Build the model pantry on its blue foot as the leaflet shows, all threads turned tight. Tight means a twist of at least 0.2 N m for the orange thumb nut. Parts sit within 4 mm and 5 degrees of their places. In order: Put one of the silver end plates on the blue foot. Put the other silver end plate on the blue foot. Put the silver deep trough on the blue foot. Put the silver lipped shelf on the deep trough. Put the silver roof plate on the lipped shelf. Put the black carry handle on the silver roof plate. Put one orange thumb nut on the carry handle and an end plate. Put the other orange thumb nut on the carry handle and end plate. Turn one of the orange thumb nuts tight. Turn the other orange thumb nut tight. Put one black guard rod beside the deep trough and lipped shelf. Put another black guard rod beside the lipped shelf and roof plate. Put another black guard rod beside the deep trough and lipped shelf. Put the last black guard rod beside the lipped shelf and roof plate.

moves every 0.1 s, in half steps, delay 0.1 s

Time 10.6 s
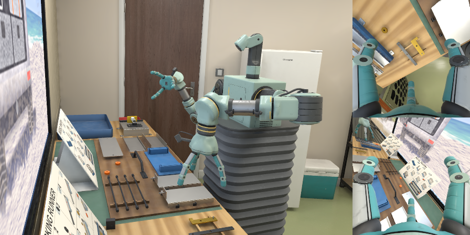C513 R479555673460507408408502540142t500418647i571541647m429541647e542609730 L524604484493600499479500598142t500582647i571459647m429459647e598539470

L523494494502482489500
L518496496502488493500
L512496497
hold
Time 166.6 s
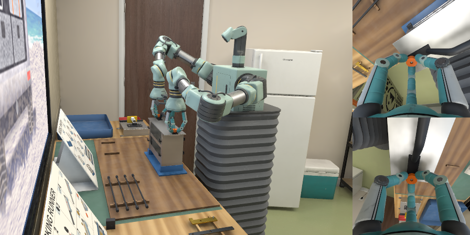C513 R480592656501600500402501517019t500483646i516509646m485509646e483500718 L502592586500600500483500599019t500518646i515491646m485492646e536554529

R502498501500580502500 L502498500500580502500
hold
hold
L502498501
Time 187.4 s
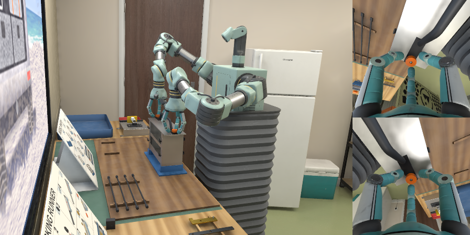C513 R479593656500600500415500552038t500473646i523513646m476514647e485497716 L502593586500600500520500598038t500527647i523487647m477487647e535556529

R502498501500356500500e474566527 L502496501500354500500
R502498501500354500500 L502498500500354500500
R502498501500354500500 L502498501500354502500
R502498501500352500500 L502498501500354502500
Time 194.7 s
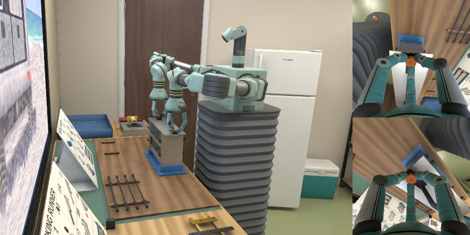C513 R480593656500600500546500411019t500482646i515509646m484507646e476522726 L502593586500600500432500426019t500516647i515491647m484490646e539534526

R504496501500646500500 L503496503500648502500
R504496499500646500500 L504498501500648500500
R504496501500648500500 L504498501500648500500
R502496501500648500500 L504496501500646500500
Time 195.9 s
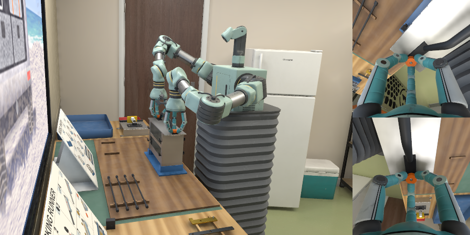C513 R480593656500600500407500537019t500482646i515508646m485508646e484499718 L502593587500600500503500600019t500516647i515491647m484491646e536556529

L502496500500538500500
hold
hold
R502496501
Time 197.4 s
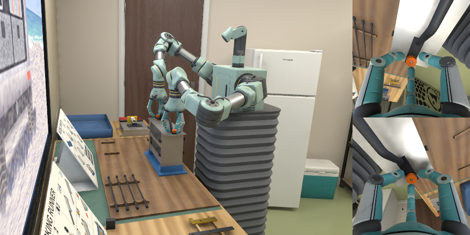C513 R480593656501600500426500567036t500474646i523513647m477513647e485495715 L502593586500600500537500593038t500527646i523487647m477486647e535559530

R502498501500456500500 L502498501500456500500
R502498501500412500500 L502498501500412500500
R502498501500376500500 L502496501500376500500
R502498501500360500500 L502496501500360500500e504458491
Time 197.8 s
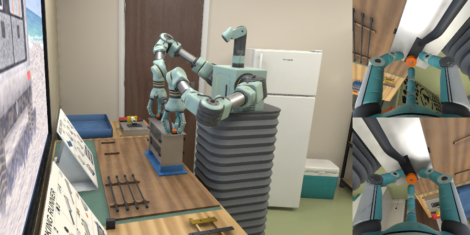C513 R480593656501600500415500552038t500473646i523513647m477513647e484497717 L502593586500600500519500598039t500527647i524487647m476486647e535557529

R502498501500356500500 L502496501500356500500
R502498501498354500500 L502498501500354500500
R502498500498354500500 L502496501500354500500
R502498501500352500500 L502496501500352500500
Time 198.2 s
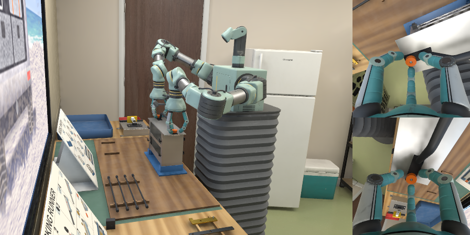C513 R480593656500600500403501477038t500473646i523513647m477513647e481506721 L502593587500600500445500584039t500527647i524487647m476486647e536550527

R502498501500352500500 L502496501500352500500
R502498501500352500500 L502498500500352500500e505456497
R502498500500354500500e482560510 L502498500500354500500
R502498500500354500500 L502498500500354500500
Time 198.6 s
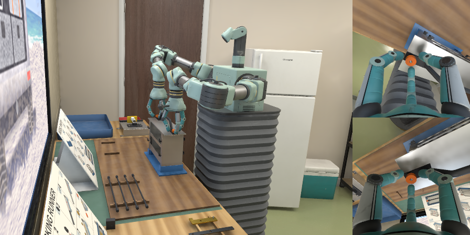C513 R480593657500600500450500414038t500473646i523513647m477513647e478514724 L502593587500600500402500518039t500527647i524486647m476486647e537541526

R502498500500354500500 L502498501500354500500
R502498501500352500500 L502498501500352500500
R502498501500352500500 L502496501500352500500
R502498501500352500500 L502496501500352500500
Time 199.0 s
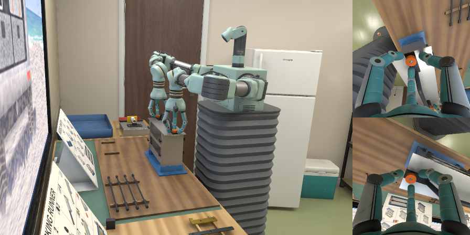C513 R480593656501600500528500404038t500473646i523513647m477513647e476523726 L502593587500600500419500441039t500527647i524486647m476486647e538533526

R502498501500354500500 L502496501500352500500
R502498501500354500500 L502498501500354500500
R502498501498354500500e492558500 L502498500500354500500e502462510
R502498501498352500500 L502498500500354500500
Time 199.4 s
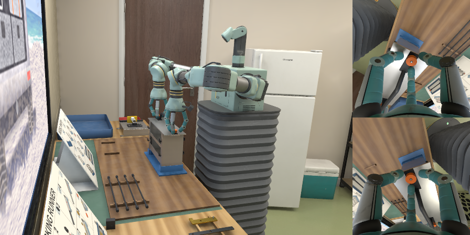C513 R480593656500600501589500454038t500473646i523513647m477513647e475530726 L502593587500600500487500401039t500527647i524486647m476487647e539525527

R502498501500352500500 L502498500500352500500
R502498500500352500500 L502496501502352500500
R504496499500352500500e494556491 L502496501502352500500
R504498499500354500500 L502496501500352500500
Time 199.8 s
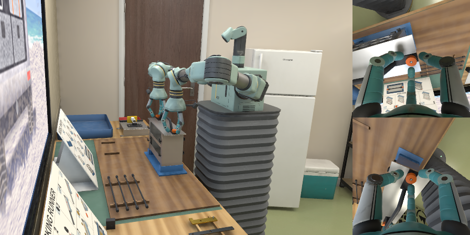C513 R480593657500600500595500532038t500473646i523513647m477513647e474539726 L502593587500600500563500422039t500527647i524486647m476487647e540518529

R502498501500354500500 L502498500500352500500
R502498501500354500500 L502498500500354500500
R502498501500352500500 L502498500500354500500
R502498500498352500500 L502496501500354500500
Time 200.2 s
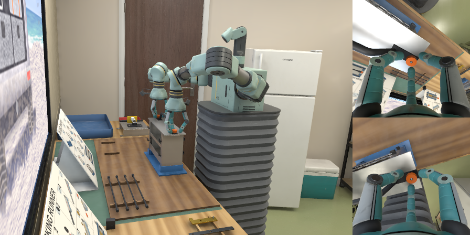C513 R480593656500600501542499591038t500473646i523513647m477513647e474547725 L502593587500600500600500492038t500527647i524487647m476487647e541510532

R502498500498352500500 L502496501500352500500
R502498501500360500500 L502496501500360500500e496474517
R502498501500398500500 L502498501500398500500
R502498501500442500500 L502498500502442500500
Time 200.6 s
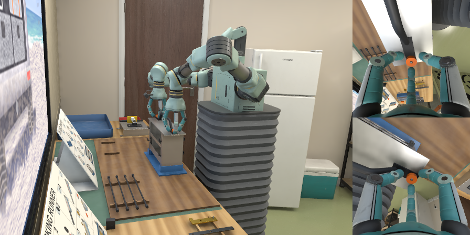C513 R480593656500600500463500593038t500473646i523513647m477513647e474554723 L502593587500600500575500566038t500527647i524487647m476487647e541501537

R502498500 L502498500500476500500
hold
hold
hold
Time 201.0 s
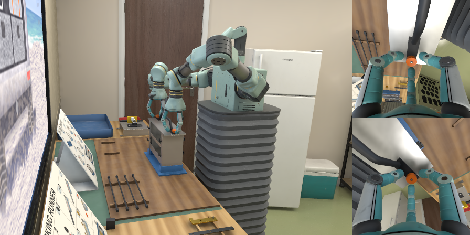C513 R480593656501600500441500581038t500473646i523513647m477513647e474557722 L502593587500600500556500583038t500527647i524487647m476487647e541501537

hold
Rt500504500i496498500m505498500 Lt500495500i495502500m505503500
L504500501
Rt500504500i496497500m505497500 Lt500495500i495503500
Rt500504500i495497500m505497500 Lt500495500i495503500m505503500
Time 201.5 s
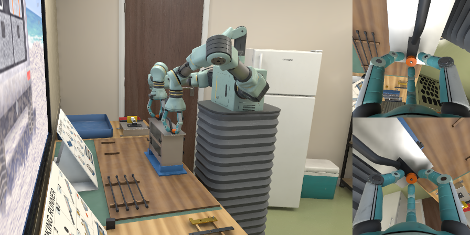C513 R480593656501600500441500581032t500476646i521512647m480512647e474557722 L502593587500600500556500583032t500524647i521488647m479488647e541501537

Rt500504500m504497500 Lt500495500i495503500m505503500
Rt500504500i495498500m505497500 Lt500495500i495503500m505503500
Rt500504501i495497500m505497500 Lt500495500i495503500m505503500
Rt500504500i499500499m501500499 Lt500497498i495503497m506503497
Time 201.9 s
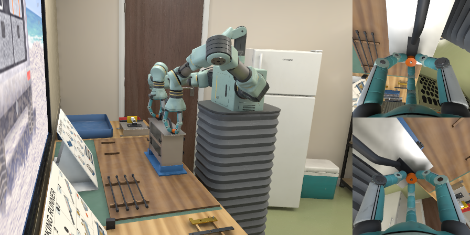C513 R480593656501600500441500581024t500480646i517510647m484510647e474557722 L502593587500600500556500583022t500519647i516490647m483491647e541501537

R502498501t500501500i498499499m502499499 Lt500490495i486508492m515508492
Rt500506496i489494494m511494494 Lt500484491i478513485m522513485
Rt500513493i480489489m520488489 Lt500487494i483510490m517510490
Rt500518491i475486485m525485484 Lt500488494i484509490m516509490
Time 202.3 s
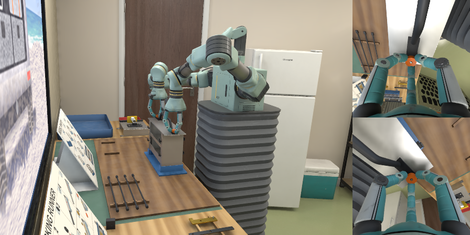C513 R480593656501600500441500581022t500482647i517510647m484509647e474557722 L502593587500600500556500583019t500517646i515491647m485492647e541501537

Li484508491m516508491
Ri476488485
R502496501500524500500i477489486 L502496501500524502500
R502496501500568500500 L502496501500568502500
R502496501500608502500 L502496501500608500500
R502496501500634502500 L502496501500634500500
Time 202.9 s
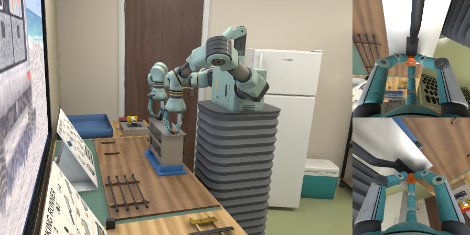C513 R479593657501600500451500587018t500483646i515507646m486508647e474555723 L502593587500600500565500576018t500517646i514491646m484493646e541502536

R502496501500644502500 L502496501500644500500i484511490m518507490
R502496501500648500500i476490486 L502496501500648500500t500486494i482512489m520508489
R502496501500648500500 L502496501500648500500t500485492i480513487m523509487e492562477
R502496501500648500500 L502496501500648500500t500483491i479514485m524510485
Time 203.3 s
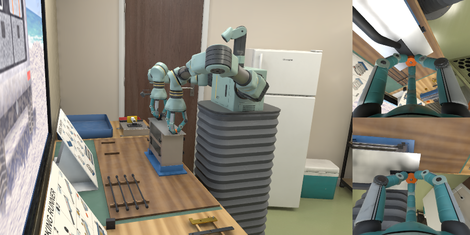C513 R479593657500600501524499597018t500483646i515507646m486508647e474547725 L502593587500600500599500511018t500517646i514491646m484493646e540510532

R502496501500648500500e503454503 L502496501500648502500m524509485
R502496501500648502500 L502496501500648502500
R504496501500648502500i475491486 L502496501500648502500m524509486
R502496501500648502500 L502496501500648500500
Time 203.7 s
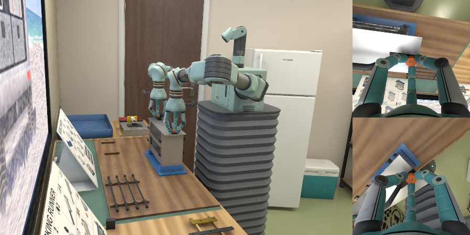C513 R479593657501600501587499550018t500483646i515507646m486508647e474538726 L502593587500600500576501435018t500516646i514491646m485493646e540519529

R502496501498648500500 L502496501498648500500
R502496501498648500500e505458497 L503496503498648500500
R502496501500648500500 L503496503500648502500
R502496501500648500500 L503496503500648500500i480515486m525507486
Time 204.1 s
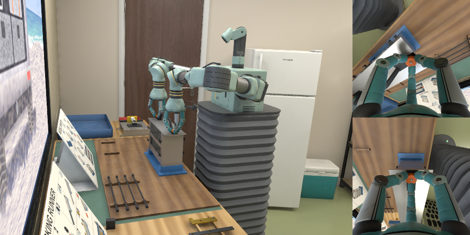C513 R479593657500600500596500471018t500483646i515508646m486508647e475530727 L502593586500600500506500400018t500516646i514491646m484493646e539527527

R502496501500648500500 L502496501500648500500
R502496501500648500500 L503496503500648500500
R502496501500648500500 L503496503500650502500
R502496501500648500500 L505496503500650502500t500484492i482519486m527504486e492558502
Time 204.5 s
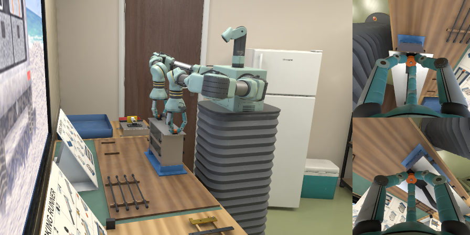C513 R479593657500600500554500416018t500484646i515508647m486509647e476522726 L502593586500600500440500420017t500516646i513490646m484495646e538534526

R502496501500648500500i474492485m523484484 L504494501500650502500m527501486
R504496501500648500500 L504494501500650500500i484522486m528500486
R504496501500650500500i472495485m521482485 L504496501498650500500i484523486m529499486
R502496501500650500500 L504496501498650500500
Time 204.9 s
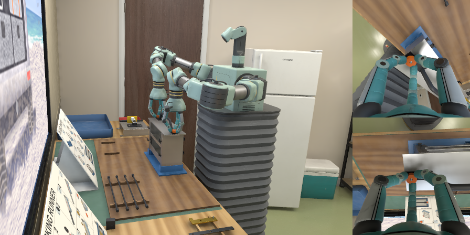C513 R479593657500600500466500406018t500484646i517506647m488511646e478514724 L502593587500600501400500499018t500516646i511487646m483497646e538542526

R504496501500650500500t500516491i472495485m517478485e513454478 L504496501500650502500t499483491i487527486m527499487e490556511
R504496499500650500500 L501496496500650502500i488529486m523498489
R504496499502624500500i471496485m515475485 L499496494500626502500i490532485m522496489
R504496499502582500500 L494494493499582502500t499484491m519493491
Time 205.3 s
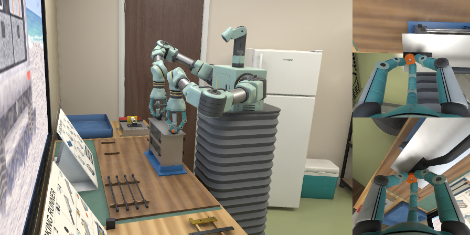C513 R479593657500600500408500460018t500484646i517506647m491514646e481506721 L503593588501600501431500572013t500515645i508484645m490498644e536550528

Ri472498485m513470484 Lt499482491i491531486m515498493
Ri474500487m513468484 Lt499482491m513499494
Ri475502487m512466484 Lt499481490i495529488
L494496499
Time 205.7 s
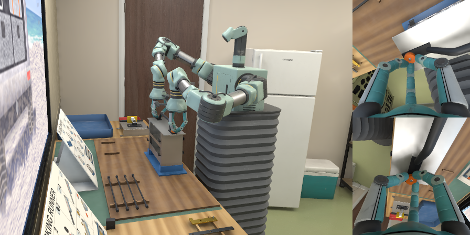C513 R479593656500600500400500494016t500485645i514504646m491517646e482502719 L504593587501600501460499592010t500517646i503487643m493494643e536554528

Rt501511495i481499491m511474488 Lt499485492i496521492m511499495
Rt500504498i494500497m505493497 Lt500495498i498505498m504500499
Rt500499500i501500500m499500500 Lt500501500i501500500m500499500
Rt500498500i501502500m498501500 Lt500502500i503500500m499499500
R503498505500500500500t500496500i501502500m496500500 Lt500504500i505501500m499498499
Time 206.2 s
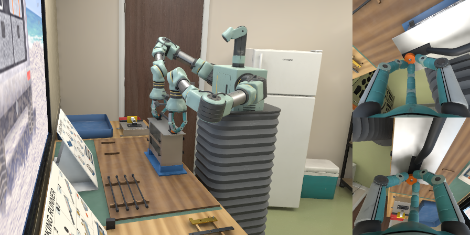C513 R479593656500600500400500495019t500484645i516504646m492519646e482502719 L503593587500600501461499592014t500517646i501484643m491494644e536554528

Rt500496500i501503499m495500500 Lt500504500i506500500m498498499
R501498504t500491501i507508500m489502500 Lt500509500i516496502m489493501
Rt500493501i507509499m488497500 Lt500506500i521500504m487491502
Rt500494501i506508500m490495500 Li521502504m487491502
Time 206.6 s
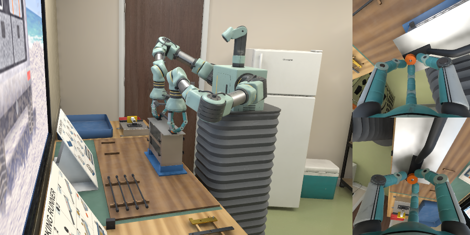C513 R480593656500600500400500495028t500479645i519507646m486520646e482502719 L503593587500600500461500592023t500523646i507482643m485492644e536554528

Ri502503500 Li511505502m493496501
R504494501m498497500 L504494501i503504501m499500501
R504478501 L504478501
R504458501m500499500 L504458501i498501500
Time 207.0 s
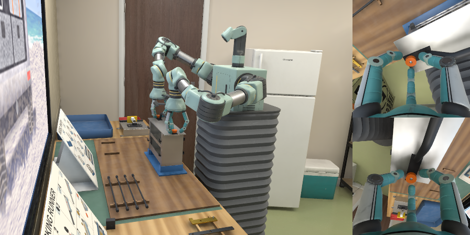C513 R479593657500600500400500495039t500473646i525514646m476515646e482502719 L502593587500600500461500592041t500527646i525485646m474485646e536553528

R502434501 L502434501e497428497
R502418501i499500500e515474505 L502418501e500412498
R502408501e531458511 L502408501
R504410501 L502408501
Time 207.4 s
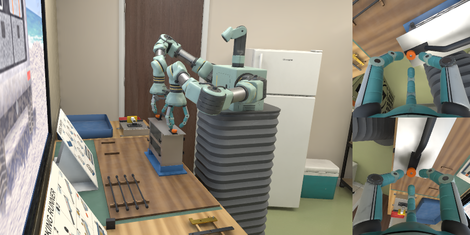C513 R479584657500600500400500495039t500473646i524514646m476514646e485497721 L502585587500600500461500592039t500527646i524486647m476486647e536544528

R504432501 L502432501
hold
hold
hold
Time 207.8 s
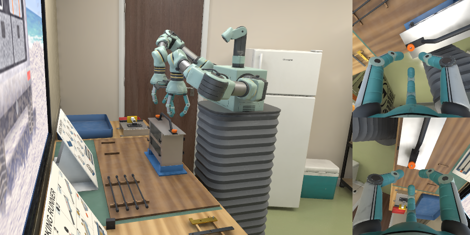C513 R480573657500600500400500495038t500473646i523514646m476514646e490491723 L503573587500600500461500592039t500527646i524486647m476486647e536533528

R500498500
hold
B498502498
B490506490
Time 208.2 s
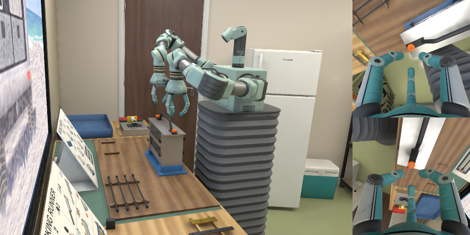C513 R480573657500600500400500495038t500473646i523514646m476514646e490491722 L502573587500600500461500592039t500527646i524486647m476486647e536533528

B479513479
B469520467
B460527457
B453532450
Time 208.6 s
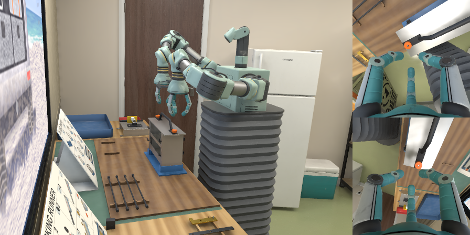C513 R487573661501600500400501500038t500473646i523514646m476514646e503490725 L506573590501600500466500594039t500527646i524486647m476486647e538533529

B448536445
B445538441
B445539440
B448537443
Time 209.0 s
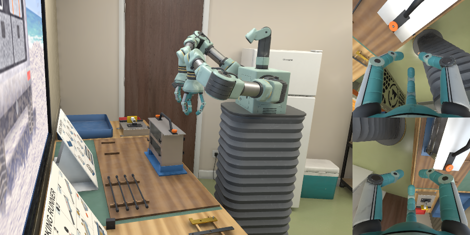C513 R515572667500600500401500515038t500473646i523514646m476514646e539491729 L523572594500600500481500598039t500527646i524486647m476486647e543533530

B452533448
B458528455
B466523463
B475517474
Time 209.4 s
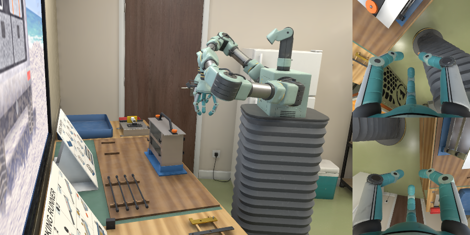C513 R541572670500600500405500530038t500473646i523514646m476514646e574491728 L538573596500600500496500600039t500527646i524486647m476486647e548533530

B486509485
hold
hold
hold
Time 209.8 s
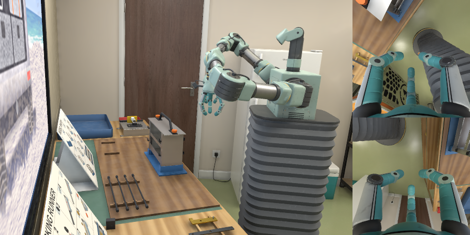C513 R550572669500600501406500535038t500473646i523514646m476514646e586491726 L543573596500600500501500600039t500527646i524486647m476486647e550533530

hold
hold
hold
hold
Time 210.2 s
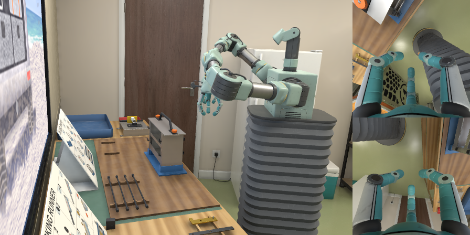C513 R549573671500600500406500535038t500473646i523514646m476514646e586491726 L542573597500600500501500600039t500527646i524486647m476486647e550533530

hold
hold
hold
hold
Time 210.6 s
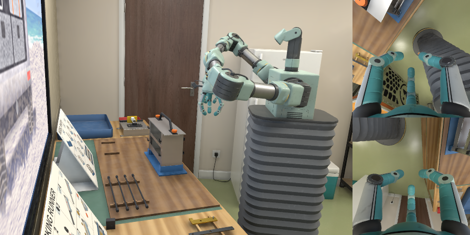C513 R550573670500600500406500535038t500473646i523514646m476514646e586491726 L542573597500600500501500600039t500527646i524486647m476486647e550533530

hold
hold
R477516514482504504500 L495500487504474501500t500497500i497502500m503502500
R447538529465512510500 L483506473508448500500t500496500i496502500m504503500
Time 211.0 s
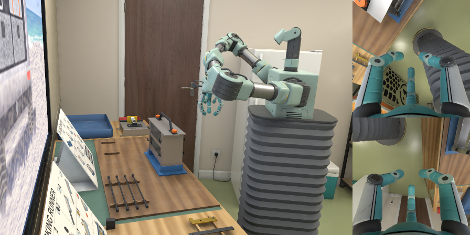C513 R550573670500600500406500535038t500473646i523514646m476514646e586491726 L542573597500600500501500600039t500527646i524486647m476486647e550533530

R419562548446524513500 L474510461512422499500i496502500m504503500
R405574558435536513500 L469510458514410499500t500496501i496502500m504502500
R399578561431550512500 L469510456514404499500t500495499i492505497m508505497
R399578561432562508500 L470510454514402499500t500498500i498501500m502501500
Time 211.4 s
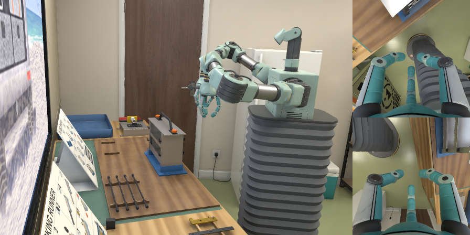C513 R539580675494597477410505544038t500473646i523514646m476514646e587506740 L539574592499600505467495594030t500523646i520488647m480489647e553534523

R405574558435572505500 L470510452516402496500t500493497i491505496m509505496
R408572555440578500500 L469510450516402496500t500501501i502499502m498499502
R413568550448582496500 L469512450515402494500i502499501m498499501
R414566545453586493500 L469512450515402494500
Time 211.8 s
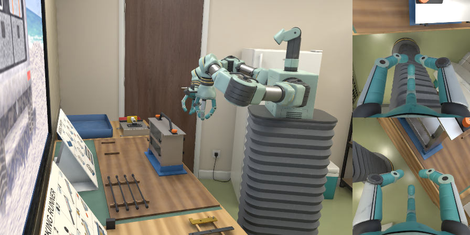C513 R523592683478583449430523568038t500473646i523514646m476514646e592527752 L534576585496599512423489563016t500517645i513492644m487492645e560535514

R418562542460590489500e487538497 L468512450515402492500
R421560539464590486500e473514484 L468510450517404492500
R428554534472586486500e462494472 L468510452517404492500
R437544527478576487500e455490466 L470512452517404492500
